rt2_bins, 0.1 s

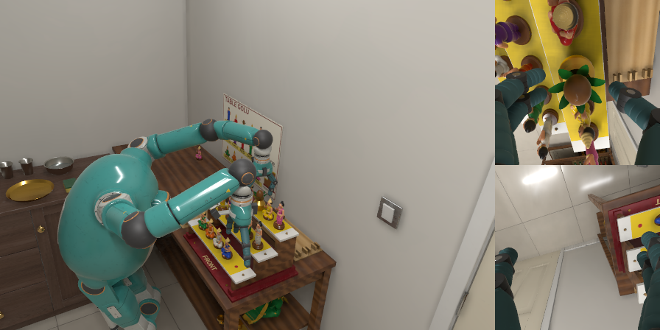R 441 -442 1205, 1 1 -100, -24 97 0, 126, tips 0 -75 145, 12 75 146, -12 74 146. L 547 -23 1121, 2 2 -100, 97 26 3, 67, tips 0 43 146, 12 -42 147, -12 -41 147. Base. Camera 365 -1320 1907, 9 89 -45, 100 -7 5

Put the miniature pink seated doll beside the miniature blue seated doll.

0 128 128 128 128 128 128 0 128 128 128 128 128 128 128 128 128 127 130 139 128 128 129 118 128 128 128 128 128 128 128 128 128 128 128 128
